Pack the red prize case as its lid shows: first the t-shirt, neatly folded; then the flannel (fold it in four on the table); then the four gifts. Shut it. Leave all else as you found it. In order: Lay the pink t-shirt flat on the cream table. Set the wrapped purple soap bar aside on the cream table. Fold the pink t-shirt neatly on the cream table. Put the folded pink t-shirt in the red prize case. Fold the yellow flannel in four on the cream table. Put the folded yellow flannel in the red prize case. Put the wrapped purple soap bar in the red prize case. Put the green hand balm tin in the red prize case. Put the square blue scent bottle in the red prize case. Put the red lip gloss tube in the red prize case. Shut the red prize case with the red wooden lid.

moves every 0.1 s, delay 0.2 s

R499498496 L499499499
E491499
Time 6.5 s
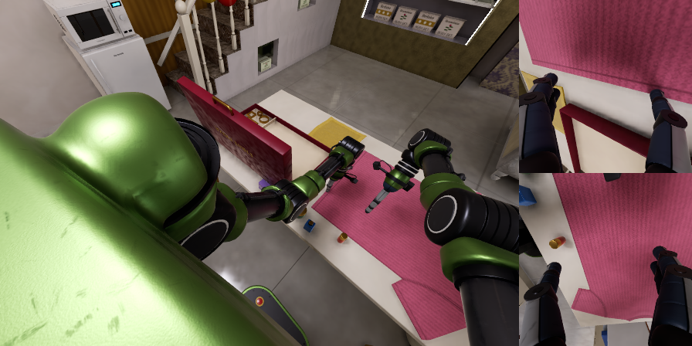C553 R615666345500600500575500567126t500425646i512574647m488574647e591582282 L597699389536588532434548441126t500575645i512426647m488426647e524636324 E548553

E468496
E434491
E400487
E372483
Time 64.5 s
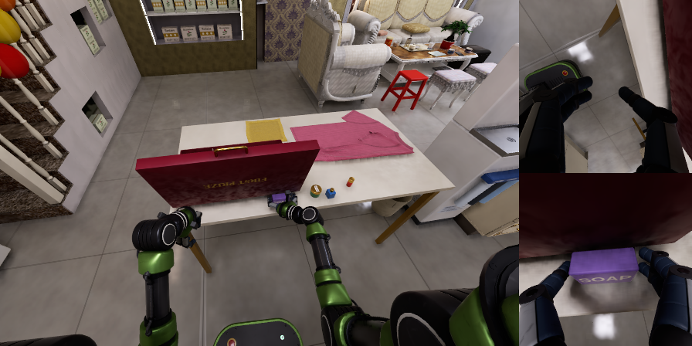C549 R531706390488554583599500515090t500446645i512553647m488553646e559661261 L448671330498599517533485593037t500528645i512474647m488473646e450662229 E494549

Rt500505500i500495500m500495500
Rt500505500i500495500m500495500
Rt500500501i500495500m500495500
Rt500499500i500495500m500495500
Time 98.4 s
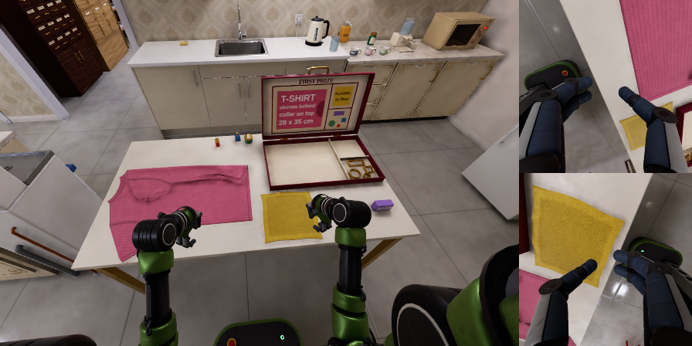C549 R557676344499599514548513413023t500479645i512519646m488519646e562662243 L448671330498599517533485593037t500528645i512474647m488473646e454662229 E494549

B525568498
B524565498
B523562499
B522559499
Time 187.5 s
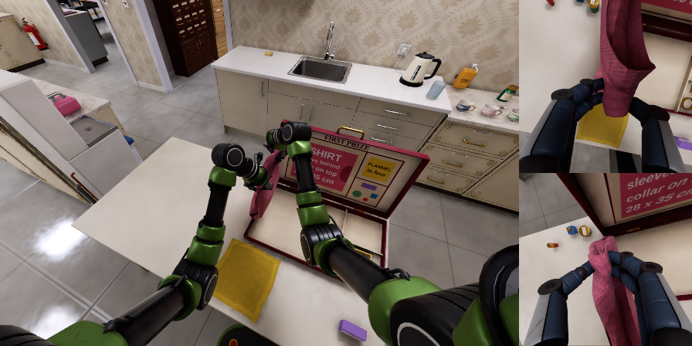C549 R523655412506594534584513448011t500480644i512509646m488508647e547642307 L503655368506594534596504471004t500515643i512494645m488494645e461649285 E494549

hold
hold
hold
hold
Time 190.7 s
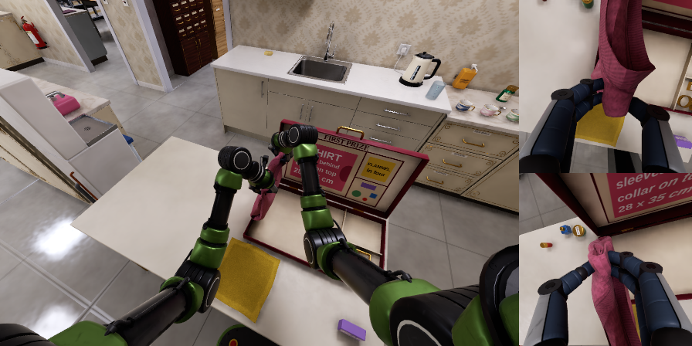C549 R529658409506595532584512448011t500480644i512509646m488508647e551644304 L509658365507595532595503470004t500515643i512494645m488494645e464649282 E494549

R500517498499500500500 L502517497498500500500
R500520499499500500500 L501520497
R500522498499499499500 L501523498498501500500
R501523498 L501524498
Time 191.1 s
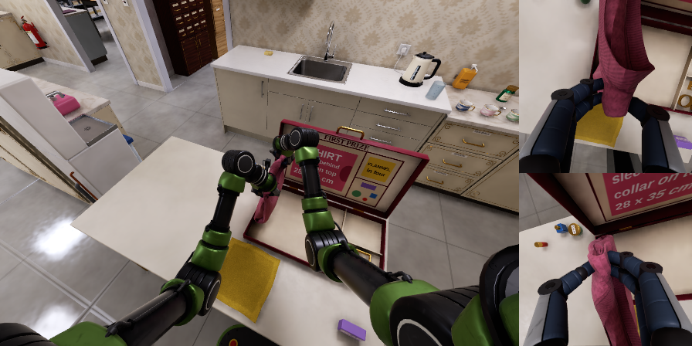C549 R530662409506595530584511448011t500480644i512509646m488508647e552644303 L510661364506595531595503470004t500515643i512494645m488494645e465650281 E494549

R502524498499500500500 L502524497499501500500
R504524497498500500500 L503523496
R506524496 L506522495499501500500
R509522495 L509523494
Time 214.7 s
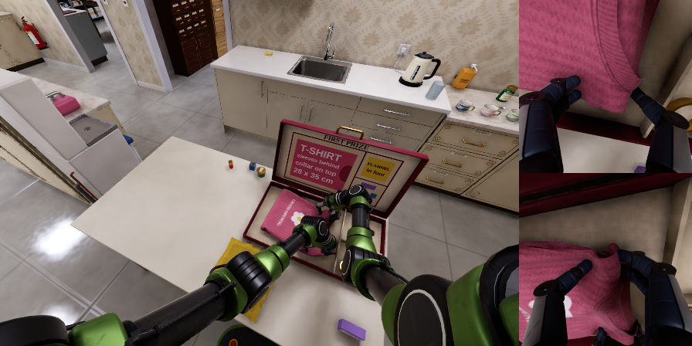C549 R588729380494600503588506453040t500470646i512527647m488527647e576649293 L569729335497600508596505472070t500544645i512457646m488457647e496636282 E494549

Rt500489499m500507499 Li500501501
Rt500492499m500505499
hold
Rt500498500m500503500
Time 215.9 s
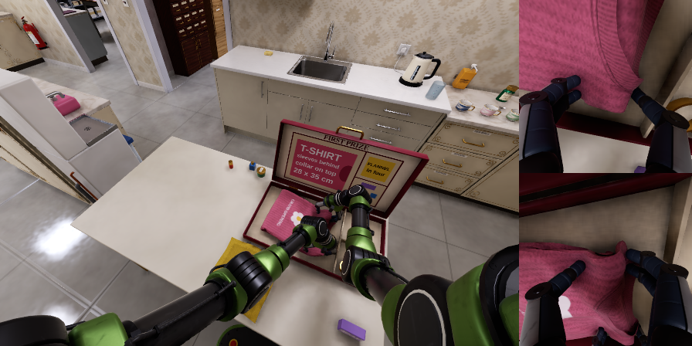C549 R588729380494600503588506453056t500463645i512535646m488536646e576649293 L569729335497600508596505472070t500544645i512457647m488457647e496636282 E494549

Rt500502500i500498500m500497500 Li500501499
Ri500498500
hold
hold
Rt500501500
hold
hold
Li500500501
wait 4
Ri500501500m500501500
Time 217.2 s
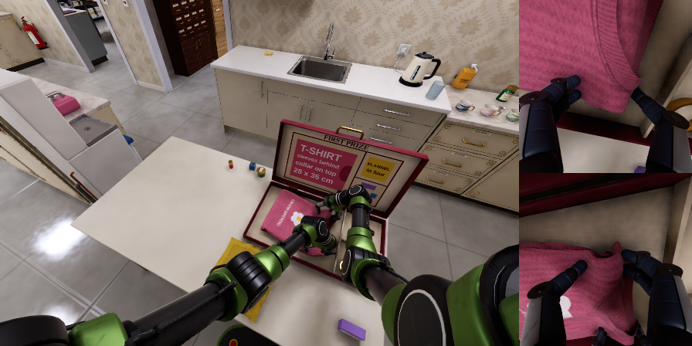C549 R588729380494600503588506453049t500465645i512530646m488530646e576649293 L569729335497600508596505472070t500544645i512457647m488457647e496636282 E494549

Rt500498500i500504500m500504500 Lm500500499
R500499499t500493501i500509501m500509501
Rt500491500i500513500m500513500
Rt500491500
Rt500493500m500507500 Lm500500501
Rt500494500i500503500
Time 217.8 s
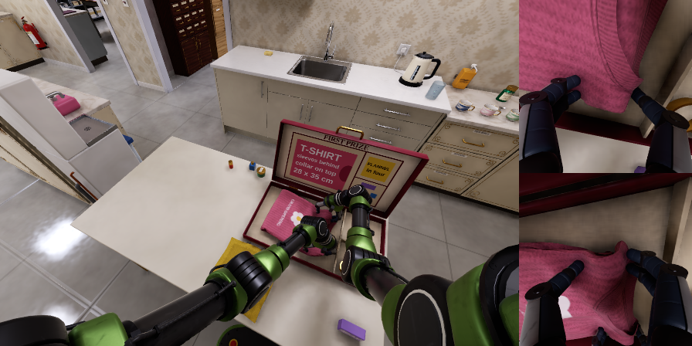C549 R588729380494600503588506453067t500457645i512541647m488541646e576649293 L569729335497600508596505472071t500544645i512457647m488457646e496636282 E494549

hold
Lm500501501
hold
R500500498 Li500500499
hold
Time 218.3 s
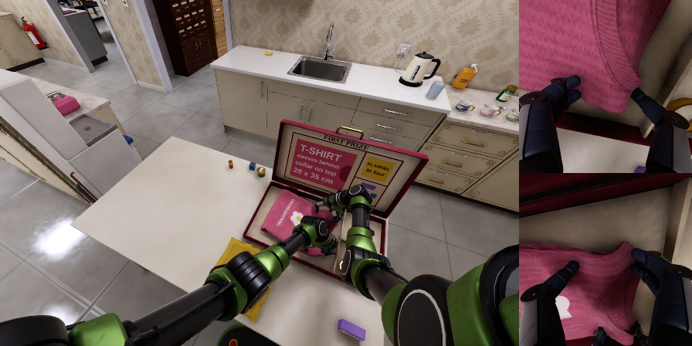C549 R588729380494600503588506453075t500453645i512544646m488544647e576649293 L569729335497600508596505472071t500544645i512457647m488457647e496636282 E494549

R501500498t500500501
Rt500501500
hold
R500500498t500502500i500498500m500498500 Li500501501
Rt500506500i500495500m500495500
Rt500507500i500494500m500494500
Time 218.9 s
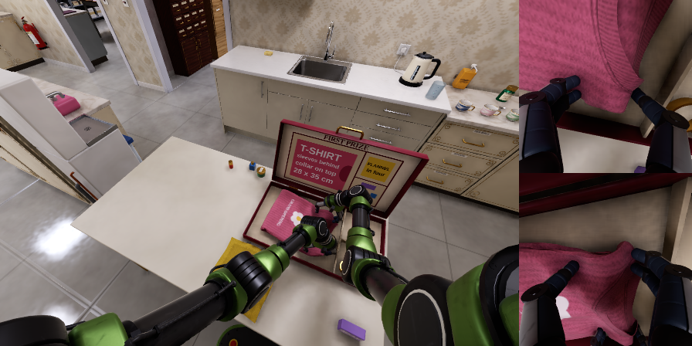C549 R589729380494600503588506453074t500453645i512544646m488544647e576649293 L569729335497600508596505472071t500544645i512457646m488457647e496636282 E494549

hold
R500499499i500496500m500496500
Rt500503500i500497500m500497500 Lm500500499
hold
hold
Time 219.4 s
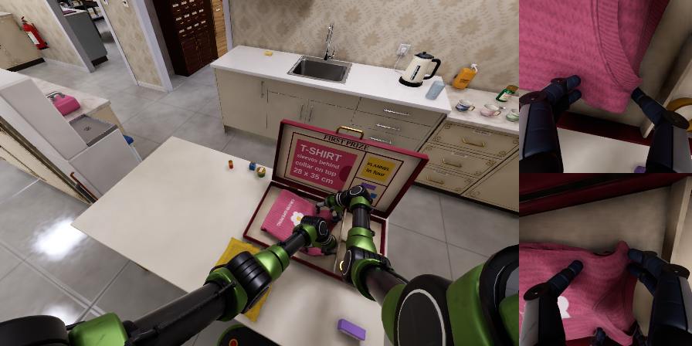C549 R589729379494600503588506453062t500459645i512538647m488538647e576650293 L569729335497600508596505472070t500544645i512457647m488457647e496636282 E494549

hold
R500498499i500499500 L500498498
R500497498 L501497497m500500501
R500496498t500501500 L502495496
R501494498m500499500 L503494495m500501501
R501493498 L503493495
R501492498 L503492495
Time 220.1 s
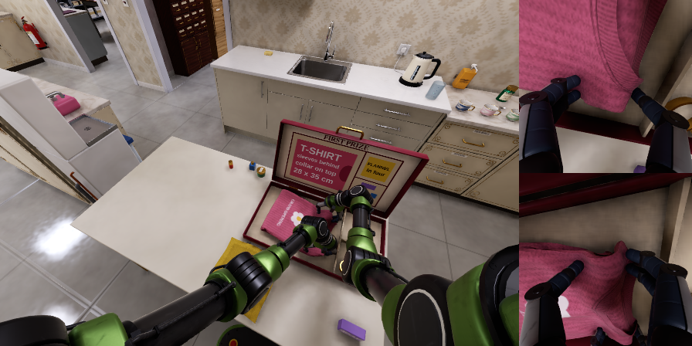C549 R589729379494600503588506453060t500460646i512536647m488537647e576650292 L569729335497600508596505472071t500544645i512457647m488456646e496636282 E494549

R501492498 L503492495
R501491498 L503491495
R501490498t500495500i500508500m500508500 L502490494i500499500
R501489498 L502489494
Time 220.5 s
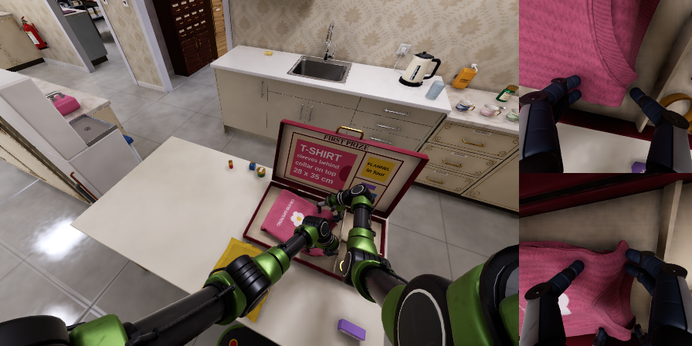C549 R590727379494600503588506453059t500460646i512536647m488536647e576650292 L570727334497600508596505472070t500544645i512457647m488457647e495638281 E494549

R501488498t500495500 L501488493
R501487498 L501487493
R501486498 L500486494i500501499
R501485498 L499486494i500501500
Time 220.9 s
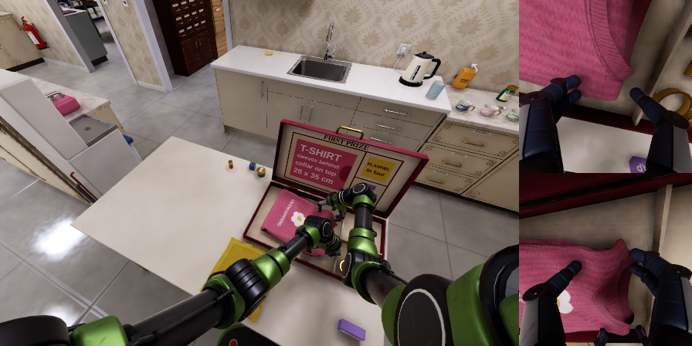C549 R590724379495600503588506453071t500455646i512543647m488543647e576651290 L571724332497600508596505472071t500544645i512456647m488457647e494640278 E494549

R501484497 L498484495
R500483496 L497483495
R500481495 L496481495
R499480494 L494480495
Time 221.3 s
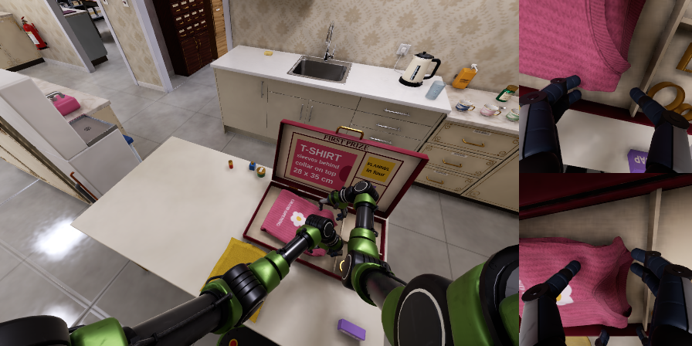C549 R591720378495600503588506453072t500455646i512544647m488544647e576651290 L571720331497600507596505472070t500544645i512457647m488457647e493642276 E494549

R498478493 L494478496
R498478492 L493479496
R498483494 L494484497
hold
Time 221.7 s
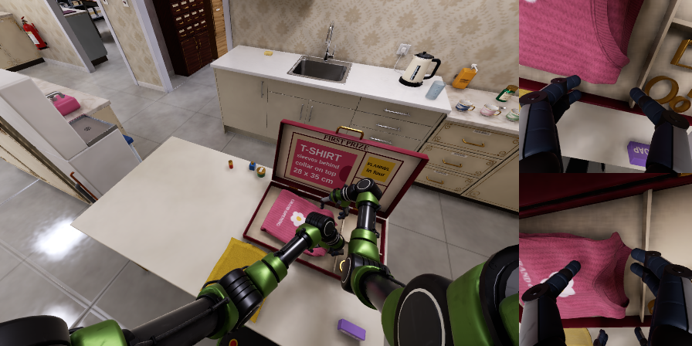C549 R591714377495600503588506453072t500455646i512544647m488544647e575652287 L570714330497600507596505472070t500544645i512457647m488457647e490645274 E494549

hold
hold
L499498499
hold
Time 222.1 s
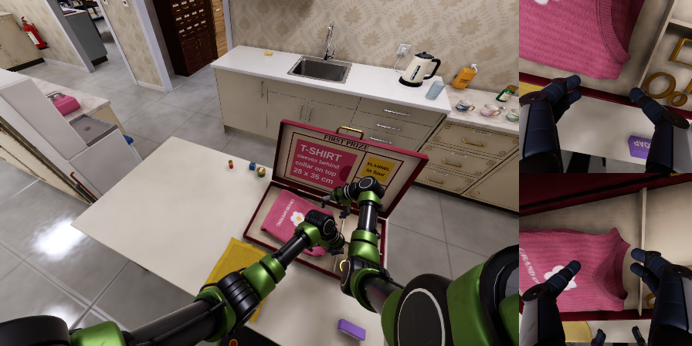C549 R591711376495600503588506453072t500455646i512544647m488544647e575653287 L569711329497600507596505472070t500544645i512457647m488457647e489645273 E494549

hold
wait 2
B499502498
B494507493
B488515485
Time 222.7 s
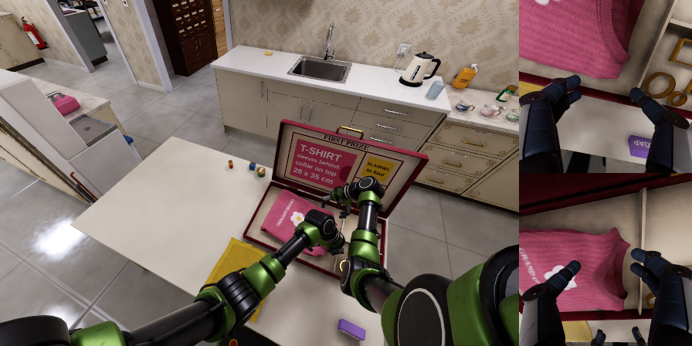C549 R591711376495600503588506453072t500455646i512544647m488544647e575653286 L569711329497600507596505472070t500544645i512457647m488457647e489645273 E494549

R498497497 B481523477
B475531469
B469539462
B465545456
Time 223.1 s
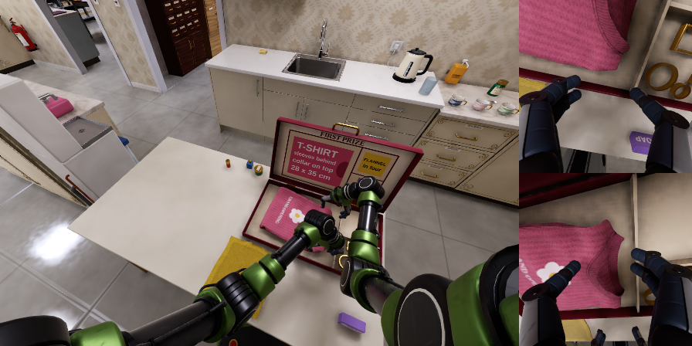C549 R590711375494600502588506453072t500455646i512544647m488544647e573653284 L568711328497600507596505472070t500544645i512457647m488457647e487646271 E494549

B462550451
B459553448
B457556445
B457557444
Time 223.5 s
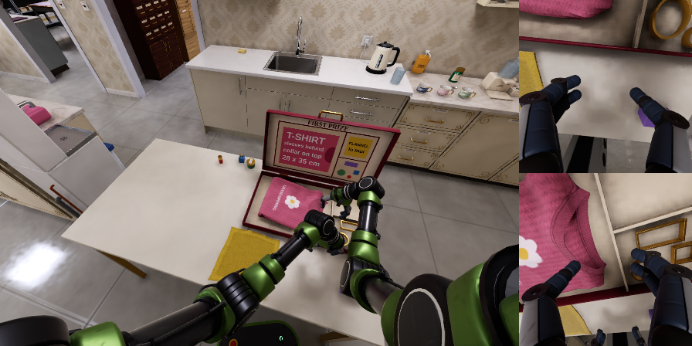C549 R590710376494600503588506453072t500455646i512544647m488544647e574653286 L568711329497600508596505472070t500544645i512457647m488457647e488646273 E494549

B457558443
B457556445
B459553447
B462549452
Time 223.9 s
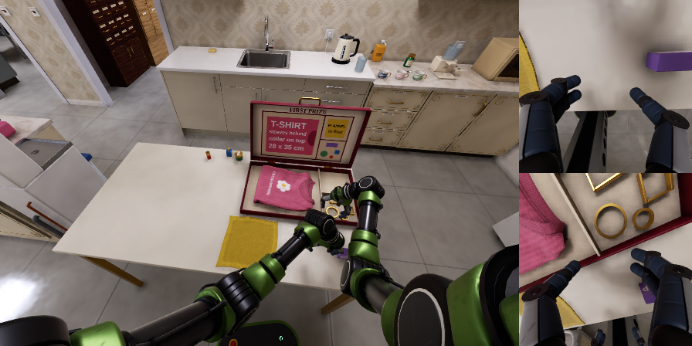C549 R590711376494600503588506453072t500455646i512544647m488544647e574653287 L569711330497600508596505472070t500544645i512457647m488457647e488646274 E494549

B466545456
B470539462
B475531468
B481523476
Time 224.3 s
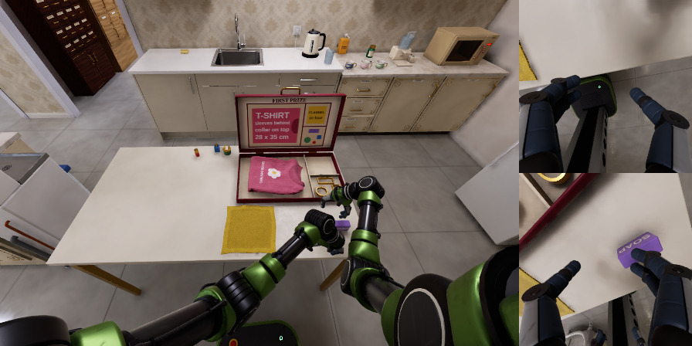C549 R591711377494600503588506453072t500455646i512544647m488544647e575653288 L569711330497600508596505472070t500544645i512457647m488457647e489645274 E494549

B487515484
B494508493
hold
hold
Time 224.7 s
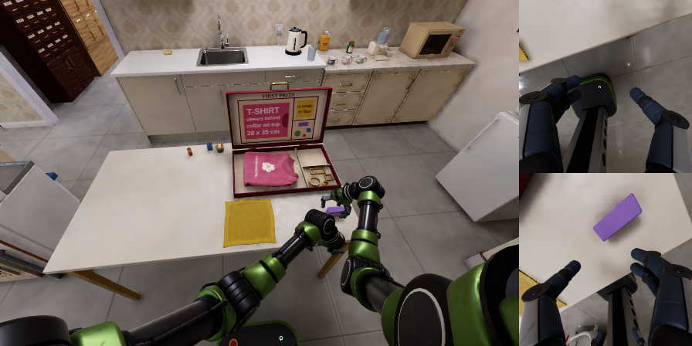C549 R591710377495600503588506453072t500455646i512544647m488544647e576653288 L570710330497600508596505472070t500544645i512457647m488457647e490645275 E494549

hold
L499499498
hold
hold
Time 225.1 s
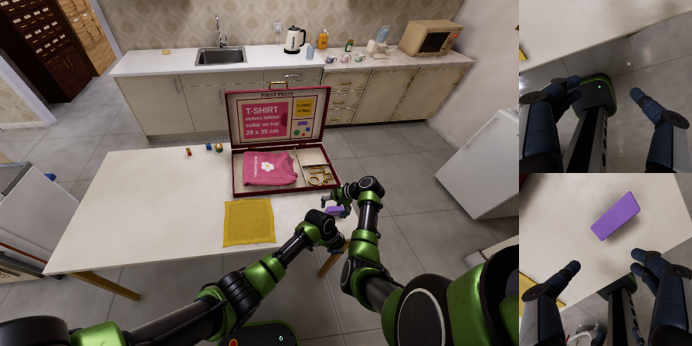C549 R591711376494600502588506453072t500455646i512544647m488544647e574653286 L569711329497600507596505472070t500544645i512457647m488457647e489645273 E494549

hold
hold
hold
hold
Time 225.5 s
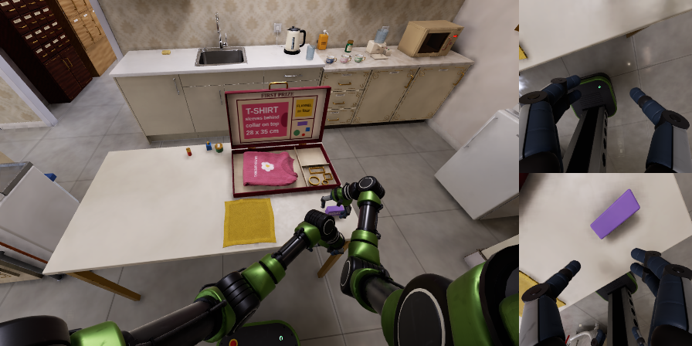C549 R591711376495600503588506453072t500455646i512544647m488544647e575653287 L569711330497600508596505472070t500544645i512457647m488457647e489645274 E494549

hold
hold
R490499495500502500500t500507500i500493500m500493500 L482499501500494500500t500493500i500507500m500506500
R481499491500504500500t500512500i500488500m500488500 L465499504500488499500t500488500i500512500m500512500
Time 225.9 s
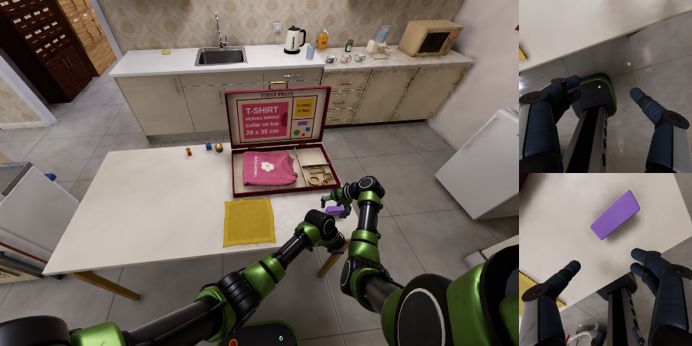C549 R591711376494600503588506453072t500455646i512544647m488544647e574653286 L569711329497600507596505472070t500544645i512457647m488457647e489645273 E494549

R473499488500506499500t500512500i500488500m500488500 L449500506500483499500t500488500i500512500
R469498486500507499500t500501500i500499500m500499500 L443500507500481499500t500496500i500503500m500503500
R468499486500507499500t500509498i500493499m500493499 L442500507500480499500t500487497i500510498m500510498
R467499486499507499500t500504500i500496500m500496500 L443500507499479499500t500497499i500503499m500503499
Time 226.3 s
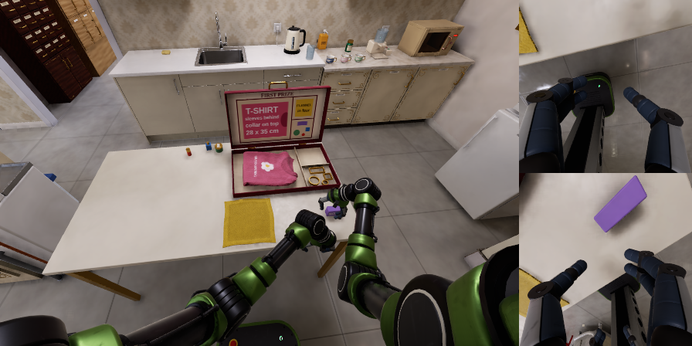C549 R585711374495600503586506449051t500465646i512534647m488534647e572654283 L559711331497600507599504483049t500534645i512467647m488467647e483649270 E494549

R468500487499507499500t500509498i500493499m500493499 L444501508499479499500t500488498i500510498m500511498
R467500487499507500500t500518495i500486497m500485497 L445501508499479499500t500503502i500499501m500499501
R466500487500507500500t500503500i500497500m500497500 L446501509500479499500
R466499487500507500500t500495502i500502501m500502501 L447501509500480499500
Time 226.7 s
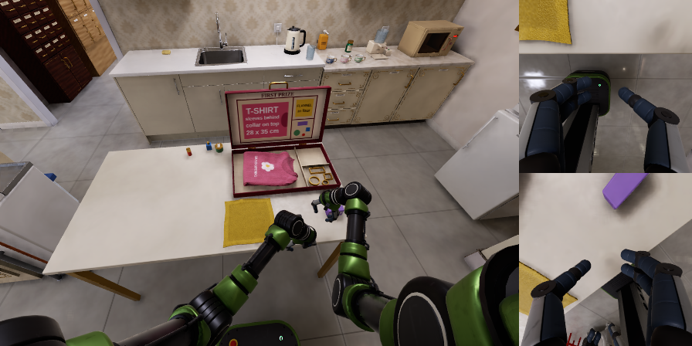C549 R576711370496600502582504443040t500472644i512529646m488529646e568657277 L543711334497600505600503505035t500525644i512474645m488474646e472655265 E494549

R465499487500507499500 L448501509500480499500
R465500487500507499500 L449501509500480499500
R465500488500507499500m500502500 L451502509500479500500
R464500489500507500500 L452503510500479500500
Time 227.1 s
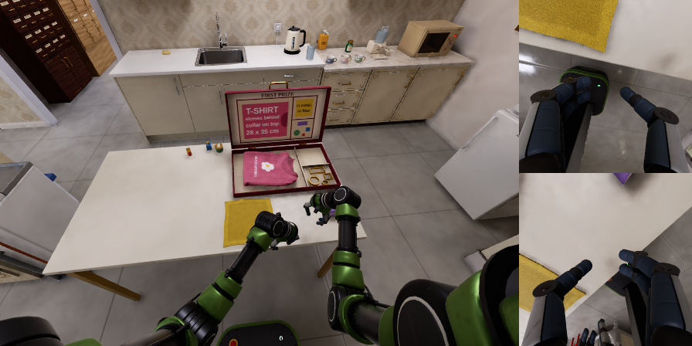C549 R567711367497600502578504437040t500471645i512528646m488528647e564660270 L527712337498600504597501526042t500530646i512471647m488471647e463659259 E494549

R464500490500507500500 L453503510500479499500
R464501490499507500500 L454503510500480499500
R463502490499507499500 L454504510499480499500
R463504490499507499500 L455504511500480499500
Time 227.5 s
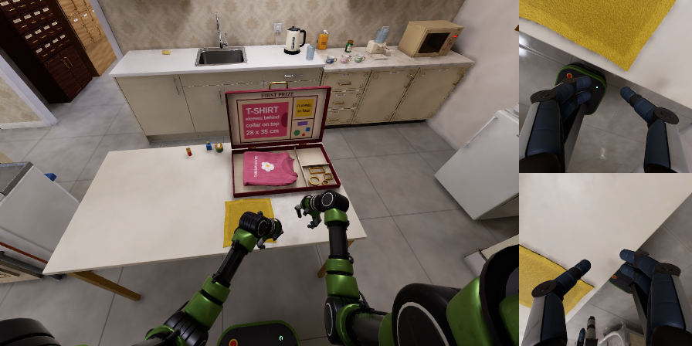C549 R556711364498600502573503432042t500470646i512528647m488529647e561661265 L513713340498600503589501546042t500530646i512471647m488471647e458660254 E494549

R462506490500507499500 L456505511499479499500
R462507490500507500500 L457506511500479499500
R461508490500507500500 L458507512500479500500
R461509491500507500500 L459508512500479500500
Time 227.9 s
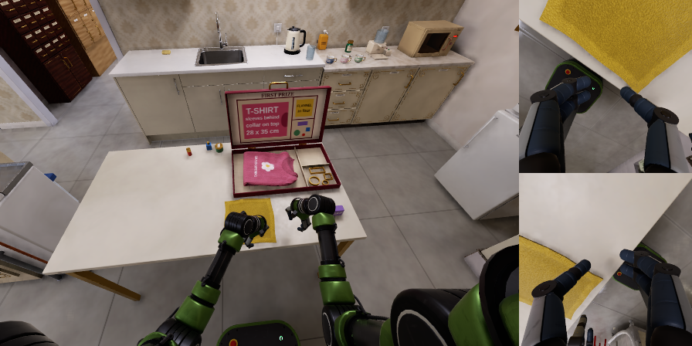C549 R545713361499600501568502426042t500470646i512528647m488529647e559661261 L500714343499600502577500564042t500530646i512471647m488471647e454661251 E494549

R461510491500507500500 L460509512500480500500
R461512491500507499500 L461509512500480499500
R460512491500507499500 L462510512500480499500
R460512491500507499500 L463510513500479499500
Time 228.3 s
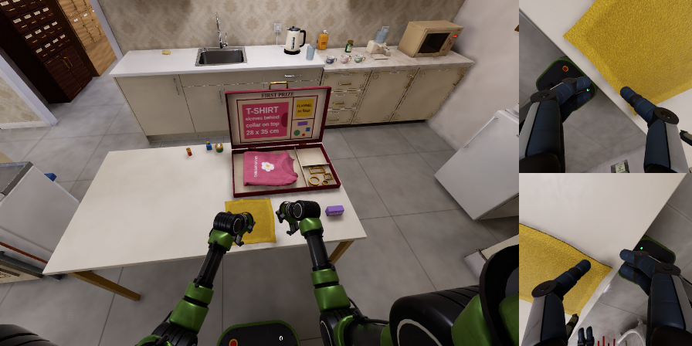C549 R533716358499600501562501422042t500470646i512528647m488529647e558662259 L487717347499600501561500579042t500530646i512471647m488471647e453661250 E494549

R459513492500507500500 L464511513500479499500
R461513492500506500500 L466510513500480499500
R471509495 L475508509500486500500
R483505496500503500500
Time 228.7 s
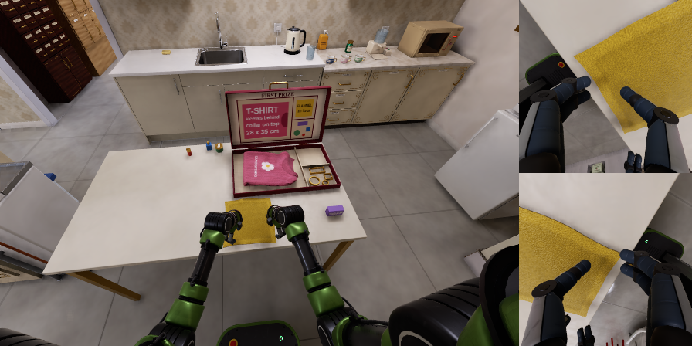C549 R520720356500600500555500417042t500470646i512528647m488529647e556662259 L475720352500600501541499591042t500530646i512471647m488471647e451661250 E494549

hold
hold
L500499499500499500500
R500500499
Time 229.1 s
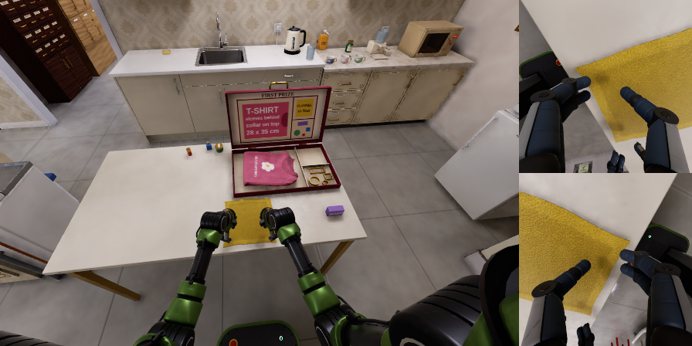C549 R516721355500600500553500415042t500470646i512528647m488529647e556661259 L472722353500600500534499594042t500530646i512471647m488471647e451661251 E494549

hold
hold
hold
hold
hold
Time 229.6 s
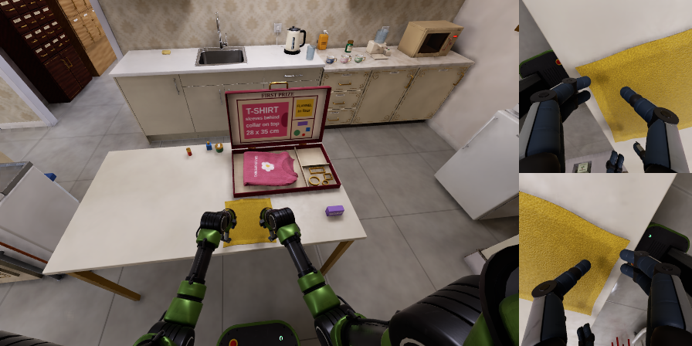C549 R516722355500600500553500415042t500470646i512528647m488529647e555662259 L472721353500600500534500594042t500530646i512471647m488471647e451661251 E494549

L501499500
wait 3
R500506500 L500506498
R500512500 L500513497
R500517500 L500518495
R500518499 L500519495
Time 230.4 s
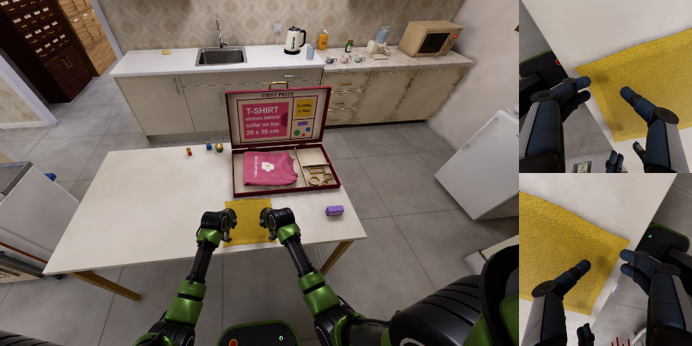C549 R516722355500600500553500415042t500470646i512528647m488529647e555661259 L472722353500600500534500594042t500530646i512471647m488471647e451661251 E494549

R500517499 L500517496
R500515499 L500515497
R500512500 L500512498
R500510500 L500510498
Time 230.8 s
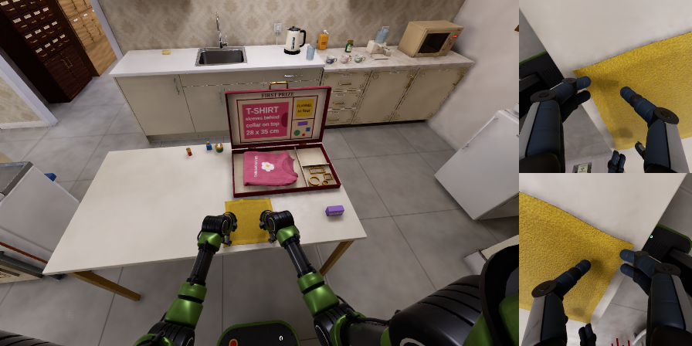C549 R516728355500600500553500415042t500470646i512528647m488529647e555661260 L472728352500600500534500594042t500530646i512471647m488471647e451661251 E494549

R500509499 L500508499
R500507499 L500508499
R500506499 L500506499
R500504499 L500504499
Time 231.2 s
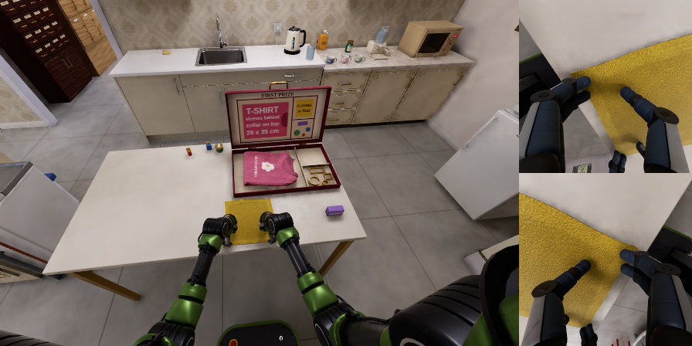C549 R516731355500600500553500415042t500470646i512528647m488529647e555661260 L472731352500600500534500594042t500530646i512471647m488471647e451661251 E494549

Ri500501500 L500503499
hold
R500503499
hold
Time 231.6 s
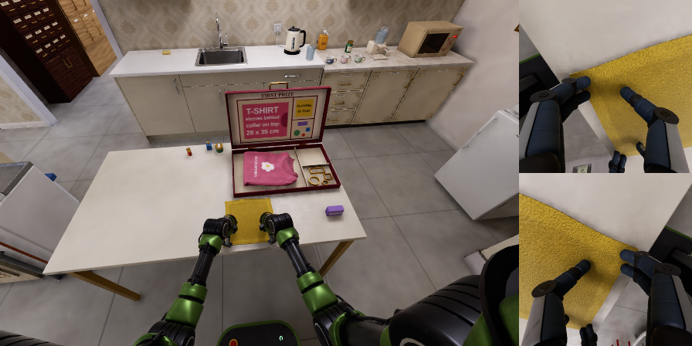C549 R515732356500600501553500415042t500470646i512528646m488529646e555661261 L472732352500600500534499594042t500530646i512471647m488471647e451661252 E494549

hold
R500503499t500504500i500497500m500496500 L501502500t500495500i500504500m500505500
R499503500t500505500i500496500 L501502502i500505500
R499503501 L502502503t500494500m500505500
R498503502t500505500i500496500m500496500 L501502503t500494500i500505500m500505500
R498503502t500505500i500496500m500496500 L501502503t500494500i500505500m500505500
R498503502t500505500m500496500 L501502503t500494500i500505500m500505500
